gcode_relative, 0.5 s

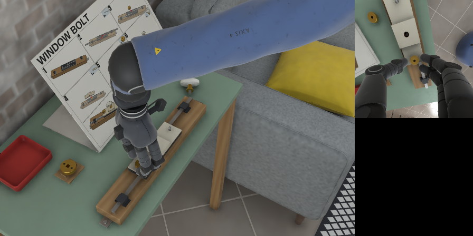R 676 -661 80, 0 0 -100, -77 64 0, 28, tips 0 -26 177, 15 25 178, -15 25 178. Base. Camera 466 -67 992, 12 -62 -77, -98 -19 0

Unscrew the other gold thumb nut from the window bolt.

G91 G1 X-1.8 Y-1.1 Z0.2 A0.5 B0.1 C-49.1 S28.0
